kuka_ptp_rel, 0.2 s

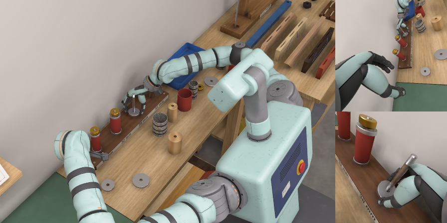R joints 81 57 -66 93 88 -50 53, 620 -91 37, -12 31 -94, 92 39 1, 41, tips 12 12 105, 18 66 106, 3 66 105. L joints 76 103 -38 111 143 -79 6, 488 303 252, 0 0 -100, -64 77 1, 49, tips 12 -9 105, 18 -70 106, 3 -70 105. Torso joints 131. Base. Camera -168 884 1350, 38 -58 -72, -82 -57 3

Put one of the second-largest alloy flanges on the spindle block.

R: PTP_REL {A1 -0.14, A2 -0.11, A3 -0.01, A4 -0.27, A5 0.02, A6 0.16, A7 -0.31}
R: GRIP(43.5)
R: SET_thumb({thumb_x -0.1, thumb_y -3.1, thumb_z 0.2})
R: SET_index({index_x 0.1, index_y 1.1, index_z 0.1})
R: SET_middle({middle_x 0.0, middle_y 2.1, middle_z 0.3})
L: PTP_REL {A1 0.04, A2 -0.15, A3 -0.03, A4 -0.11, A5 -0.06, A6 -0.10, A7 0.06}
L: GRIP(49.4)
